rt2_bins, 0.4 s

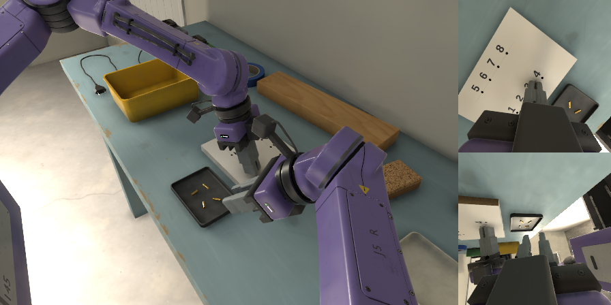R 457 -51 909, -36 63 -69, -87 -50 0, 20. L 551 50 852, 14 -24 -96, -87 -50 0, 4. Camera 282 -367 1332, 35 66 -66, 87 -50 -4

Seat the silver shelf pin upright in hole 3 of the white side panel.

0 128 128 128 128 128 128 202 128 128 130 129 128 128 218
